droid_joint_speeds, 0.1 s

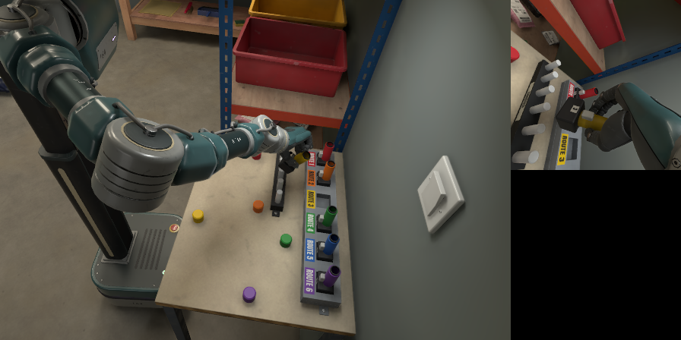R joints 87 47 -117 104 25 -19 33, 590 -80 164, 46 -3 -89, 41 89 18, 21, tips 15 27 124, 23 64 125, 6 63 125, -10 43 56, -22 42 51. Torso joints 816. Base. Camera 442 -678 786, 4 66 -75, 100 2 7

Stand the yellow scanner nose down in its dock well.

[-0.08, -0.08, 0.01, -0.43, -0.39, 0.32, -0.39, 0.93, 0.000, 0.000, 0.000, 0.000, 0.000, 0.000, 0.000, 0.000, 0.000, 0.000, 0.000, 0.000, 0.000, 0.000, 0.000, 0.000, 0.000, 0.000, 0.00]
